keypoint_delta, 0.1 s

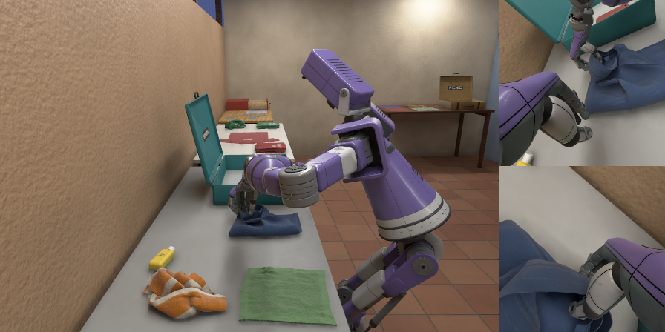R -48 632 1477, 17 99 0, -98 17 -2, 35, tips 15 20 125, 21 70 125, 4 69 126, -12 70 122. L -12 525 1222, 0 100 0, 39 0 -92, 12, tips 15 -33 124, 21 -60 125, 4 -60 125, -13 -61 122. Base. Camera 683, -1 28 96, 100 2 0

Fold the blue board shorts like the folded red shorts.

R498499500492501500507499500t500505500i500497500m500497500r500497500 L500500500502500496498500504t500500500i500499500m500500500r500500500
